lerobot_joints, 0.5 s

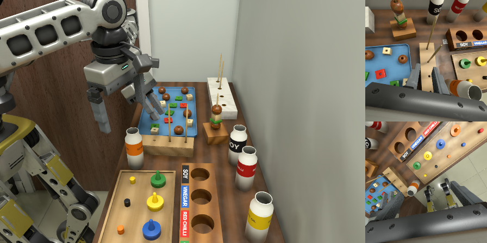R joints 111 25 -91 76 -70 97 -113, 497 -100 261, 1 9 -100, -24 -97 -9, 110. L joints 96 44 -99 119 -123 73 76, 489 129 123, 57 -6 -82, -11 -99 0, 28. Torso joints 391. Base. Camera 743 -558 551, -21 82 -53, 97 25 0
{"right_j1.pos": 111.2, "right_j2.pos": 25.1, "right_j3.pos": -91.4, "right_j4.pos": 76.3, "right_j5.pos": -70.4, "right_j6.pos": 97.2, "right_j7.pos": -112.8, "right_grip.pos": 100, "left_j1.pos": 95.8, "left_j2.pos": 43.7, "left_j3.pos": -98.7, "left_j4.pos": 119.5, "left_j5.pos": -123.0, "left_j6.pos": 73.1, "left_j7.pos": 76.3, "left_grip.pos": 25, "t1.pos": 390.6, "forward.pos": 0.0, "left.pos": 0.0, "turn_left.pos": 0.0}

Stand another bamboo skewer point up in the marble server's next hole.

{"right_j1.pos": 111.1, "right_j2.pos": 25.1, "right_j3.pos": -91.4, "right_j4.pos": 76.3, "right_j5.pos": -70.4, "right_j6.pos": 97.2, "right_j7.pos": -112.9, "right_grip.pos": 100, "left_j1.pos": 94.7, "left_j2.pos": 41.8, "left_j3.pos": -98.6, "left_j4.pos": 117.9, "left_j5.pos": -123.5, "left_j6.pos": 72.5, "left_j7.pos": 76.5, "left_grip.pos": 25, "t1.pos": 390.5, "forward.pos": 0.0, "left.pos": 0.0, "turn_left.pos": 0.0}
